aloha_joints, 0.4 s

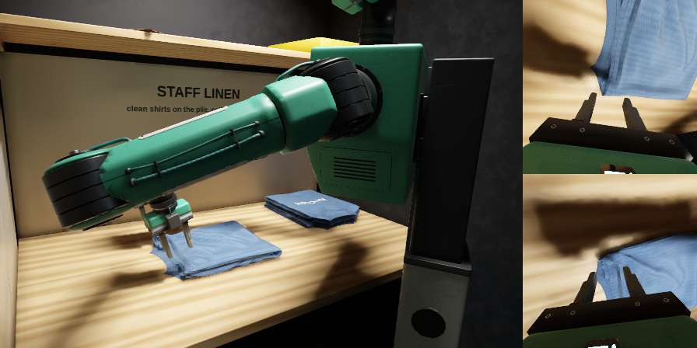R joints 68 -4 -78 47 -121 97 -99, 684 12 95, -6 -25 -97, -52 -82 24, 50. L joints 63 43 -87 106 81 -72 30, 492 135 91, -15 -25 -96, -49 -82 29, 50. Torso joints 733. Base. Camera -87 849 493, 42 -88 -21, -90 -44 4
[1.104, 0.746, -1.511, 1.852, 1.420, -1.264, 0.532, 0.45, 1.184, -0.062, -1.369, 0.820, -2.120, 1.692, -1.726, 0.45, 0.733, 0.000, 0.000, 0.000]

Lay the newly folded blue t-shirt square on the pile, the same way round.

[1.104, 0.746, -1.511, 1.852, 1.420, -1.263, 0.532, 0.45, 1.060, -0.112, -1.060, 0.815, -2.456, 1.798, -1.823, 0.45, 0.733, 0.000, 0.000, 0.000]
